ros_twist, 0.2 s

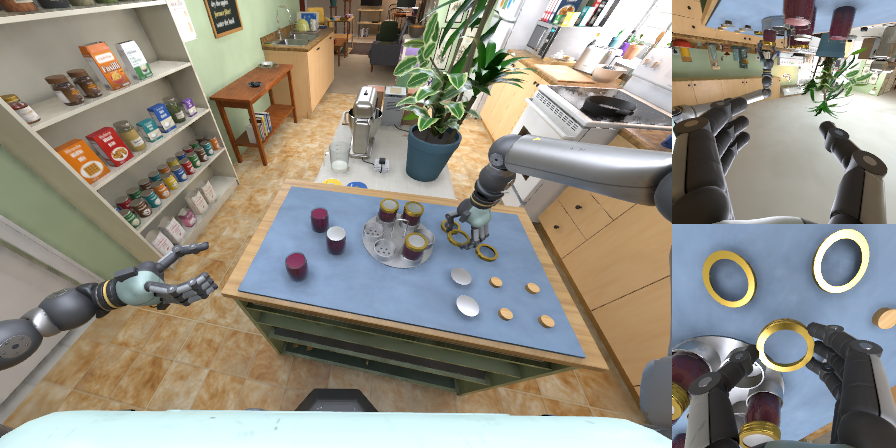R 604 -402 967, 0 0 -100, -84 -54 0, 60, tips 0 -38 145, 23 34 146, 0 40 147, -23 32 146. L 395 297 1115, 44 -90 -2, 90 44 1, 83, tips 0 52 145, 23 -49 147, 0 -49 147, -23 -49 147. Base. Camera 133 1 1542, 67 1 -74, 1 -100 0

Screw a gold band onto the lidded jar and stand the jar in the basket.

right_twist: {linear: {x: 0.002, y: 0.127, z: 0.153}, angular: {x: 0.00, y: -0.01, z: 0.86}}
right_gripper: {position: 0.046}
right_thumb: {thumb_x: 0.000, thumb_y: 0.000, thumb_z: 0.000}
right_index: {index_x: 0.000, index_y: 0.000, index_z: 0.000}
right_middle: {middle_x: 0.000, middle_y: 0.000, middle_z: 0.000}
right_ring: {ring_x: 0.000, ring_y: 0.000, ring_z: 0.000}
left_twist: {linear: {x: -0.001, y: 0.002, z: 0.000}, angular: {x: 0.00, y: 0.00, z: 0.00}}
left_gripper: {position: 0.084}
left_thumb: {thumb_x: 0.000, thumb_y: 0.000, thumb_z: 0.000}
left_index: {index_x: 0.000, index_y: 0.000, index_z: 0.000}
left_middle: {middle_x: 0.000, middle_y: 0.000, middle_z: 0.000}
left_ring: {ring_x: 0.000, ring_y: 0.000, ring_z: 0.000}
cmd_vel: {linear: {x: 0.000, y: 0.000}, angular: {z: 0.00}}
